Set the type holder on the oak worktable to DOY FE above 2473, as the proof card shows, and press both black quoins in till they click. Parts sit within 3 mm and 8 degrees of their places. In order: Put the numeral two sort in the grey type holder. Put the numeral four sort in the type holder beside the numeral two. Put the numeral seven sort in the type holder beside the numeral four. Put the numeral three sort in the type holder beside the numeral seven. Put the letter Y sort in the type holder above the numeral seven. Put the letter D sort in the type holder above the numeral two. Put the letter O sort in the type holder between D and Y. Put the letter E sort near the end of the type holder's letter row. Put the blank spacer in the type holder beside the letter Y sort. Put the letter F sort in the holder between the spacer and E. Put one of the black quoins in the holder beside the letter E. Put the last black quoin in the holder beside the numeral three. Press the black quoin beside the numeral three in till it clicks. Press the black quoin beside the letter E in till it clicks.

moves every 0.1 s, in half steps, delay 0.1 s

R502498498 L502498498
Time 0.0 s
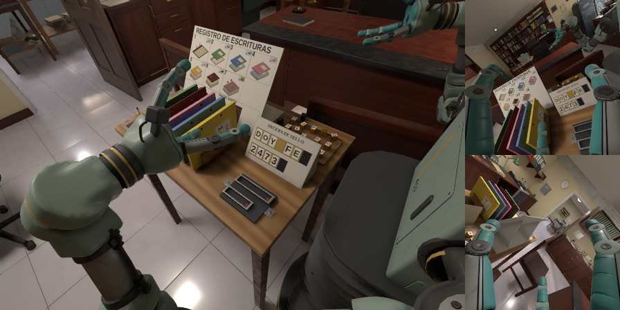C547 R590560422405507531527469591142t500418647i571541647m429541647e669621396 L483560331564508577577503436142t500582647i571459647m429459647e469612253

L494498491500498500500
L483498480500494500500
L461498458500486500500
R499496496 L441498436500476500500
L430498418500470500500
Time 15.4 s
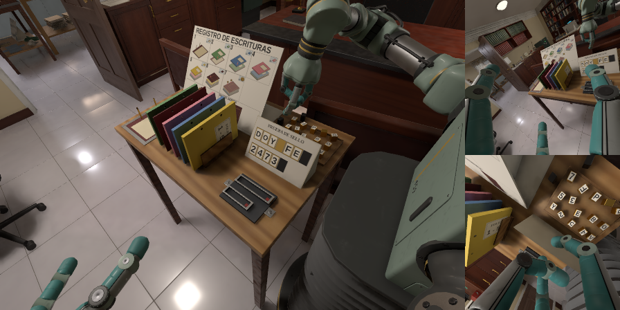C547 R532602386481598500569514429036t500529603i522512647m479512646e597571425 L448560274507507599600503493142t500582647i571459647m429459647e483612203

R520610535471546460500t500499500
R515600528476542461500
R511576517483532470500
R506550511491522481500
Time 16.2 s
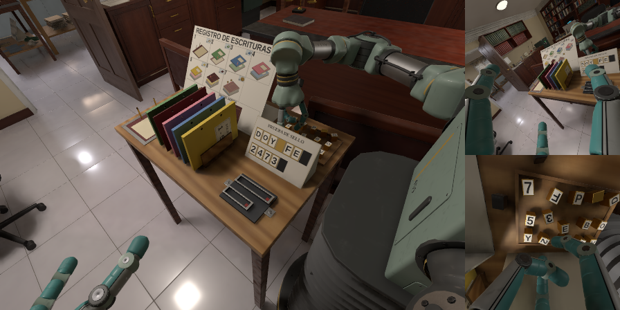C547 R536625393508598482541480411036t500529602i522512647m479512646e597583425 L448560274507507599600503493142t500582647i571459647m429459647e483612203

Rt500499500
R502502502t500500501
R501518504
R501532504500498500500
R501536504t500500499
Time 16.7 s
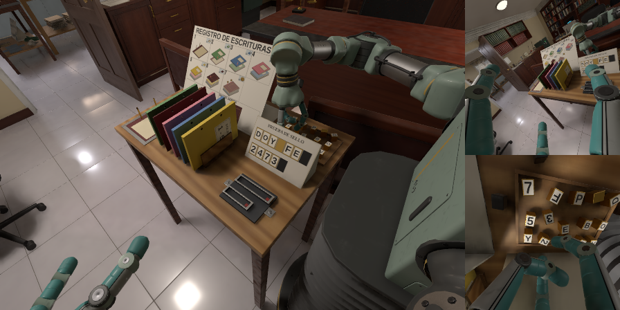C547 R536627393508598483541481411036t500528603i522512647m479512646e597584424 L448560274507507599600503493142t500582647i571459647m429459647e483612203

R502530502
R502520500500500502500
R504512499t500500501
hold
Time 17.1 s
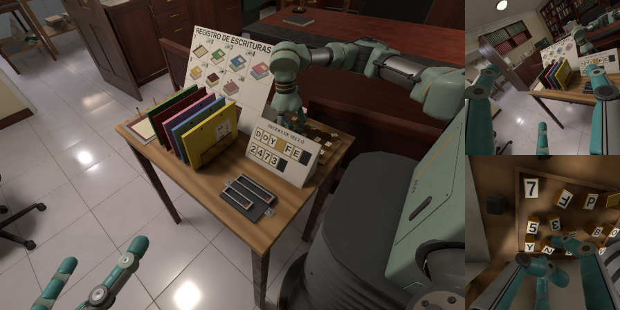C547 R536633393508598483542481411036t500528602i522512647m479512646e597587424 L448560274507507599600503493142t500582647i571459647m429459647e483612203

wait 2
Rt500500499
hold
Ri497498501m503498501
hold
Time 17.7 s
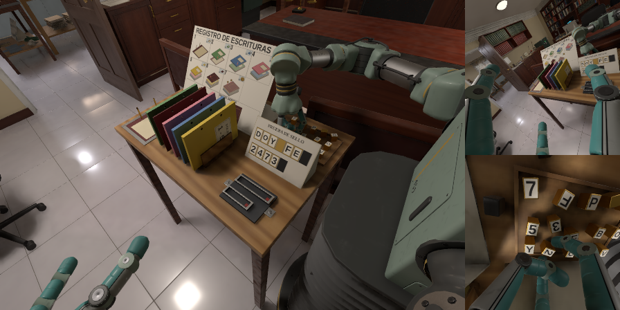C547 R536633393508598483542481411036t500528602i522512647m479512646e597587424 L448560274507507599600503493142t500582647i571459647m429459647e483612203

Rt500500501
Ri497498501m503498501
Ri496498500m503498500
R502498500i496498500m504498500
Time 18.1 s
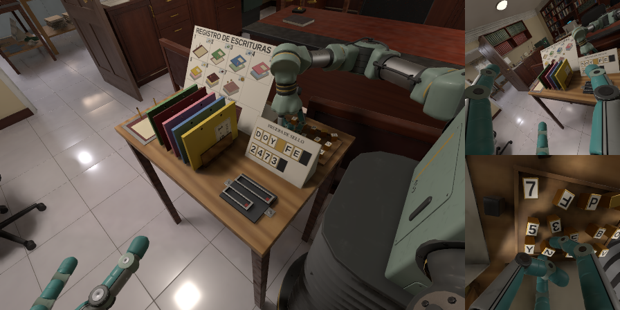C547 R536633393508598483542481411031t500528603i518510648m482510648e597587424 L448560274507507599600503493142t500582647i571459647m429459647e483612203

Rt500500499i495497499m505497499
Ri495497499m505497499
Ri495497498
Ri493497497m506497498
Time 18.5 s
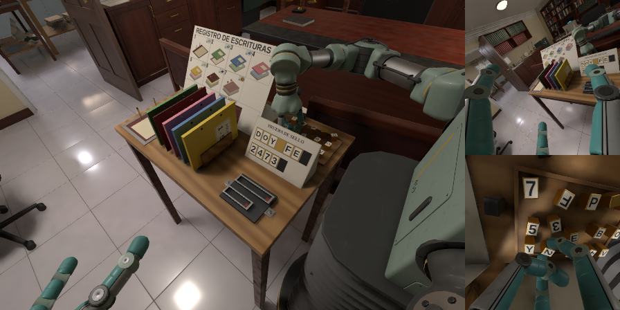C547 R536633393508598483542481411025t500528602i515508648m486508648e597587424 L448560274507507599600503493142t500582647i571459647m429459647e483612203

Ri492498497m507498497
Rm508498497
Ri491499497m509499497
Ri491500497m509500497
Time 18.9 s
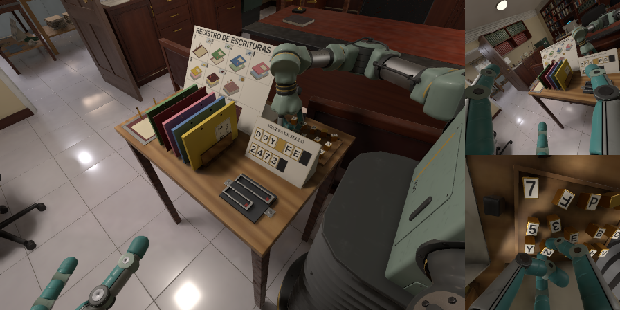C547 R536633393508598483542481411023t500528602i514507647m486507647e597587424 L448560274507507599600503493142t500582647i571459647m429459647e483612203

R502492500i490501496
R502474500
R506452499500496502500
R512426496503480508500
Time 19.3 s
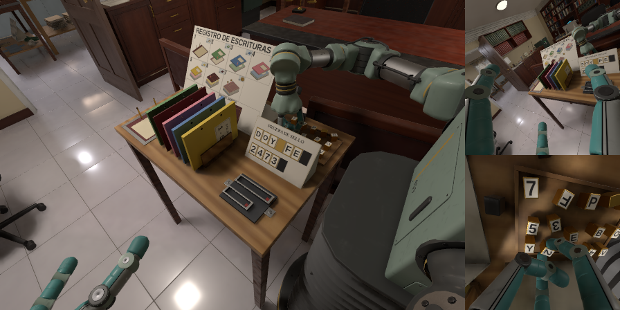C547 R536631393508598483542481411024t500528602i514508647m486507648e597585424 L448560274507507599600503493142t500582647i571459647m429459647e483612203

R519404489509462517500
R521380477517446530500
R514368463527436542500e515430504
R498368446534432551500
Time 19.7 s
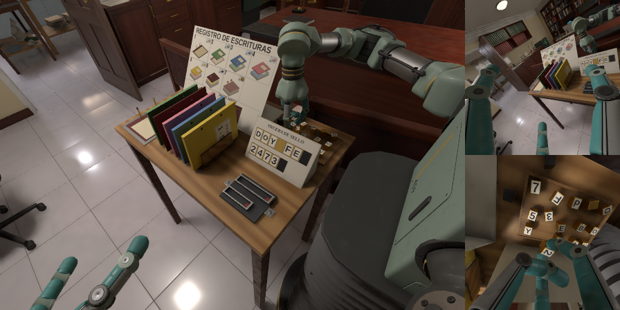C547 R538614391499600490563493422024t500528602i514508647m486507648e600573426 L448560274507507599600503493142t500582647i571459647m429459647e483612203

R475384431541430552500
R448412413542432548500
R426444402541432540500
R409478397537432527500
